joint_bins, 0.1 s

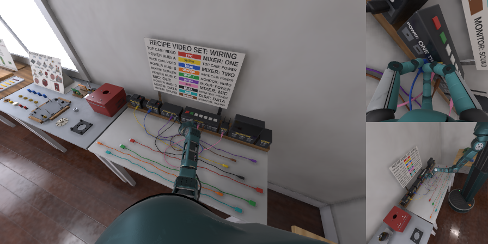R joints 26 23 72 30 -56 49, 642 -260 80, 65 -56 -51, -37 -82 42, 8, tips 0 -17 152, -2 -1 144, -15 9 151. Torso joints 753. Base. Head -18 50. Camera 101 -21 794, 62 -20 -76, -30 -95 0

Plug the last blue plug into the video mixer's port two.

128 127 130 128 127 129 2 128 121 132 132 130 131 119 133 133 128 128 128 128 128 128
